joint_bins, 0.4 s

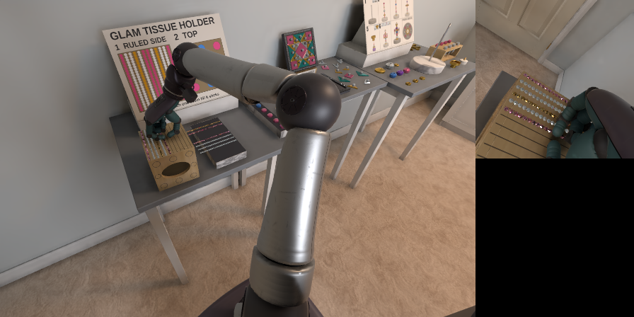R joints 45 40 57 72 0 74 -76, 571 -1 128, -1 -6 -100, 20 98 -6, 0, tips 18 36 106, 19 57 107, 7 43 73, -10 40 66, -22 39 59. Torso joints 490. Base. Camera 10 109 579, 59 -38 -71, -54 -84 0

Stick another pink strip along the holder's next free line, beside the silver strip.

133 120 126 124 133 126 142 0 128 128 128 129 129 128 128 128 128 128 128 128 128 128 128 128 128 128 128
